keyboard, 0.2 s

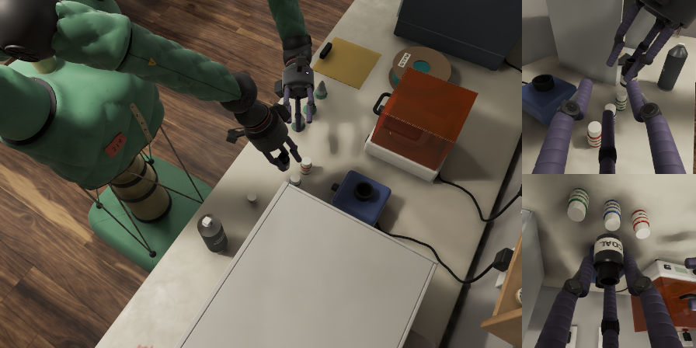R 24 797 471, 40 91 -7, -30 21 93, 35. L 54 788 572, -2 9 -100, -87 -50 -2, 43. Camera 1715, -4 88 48, 100 5 0

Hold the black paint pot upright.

R> d13 r4 w13 q4 x4 L> a5 f10 s8 k2
